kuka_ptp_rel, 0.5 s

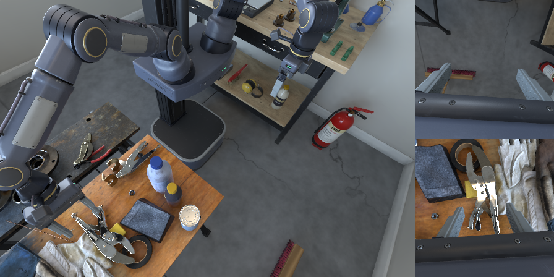R joints 72 38 -9 60 33 60 -92, 290 -755 106, 47 -1 -88, -3 -100 0, 70. L joints -36 44 -1 74 -16 75 41, 480 -44 237, 0 0 -100, 0 100 0, 110. Torso joints 516. Camera 579 -636 717, -28 44 -86, 77 63 7

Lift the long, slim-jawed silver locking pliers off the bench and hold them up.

R: PTP_REL {A1 0.04, A2 0.64, A3 0.05, A4 -0.54, A5 0.05, A6 -0.11, A7 -0.01}
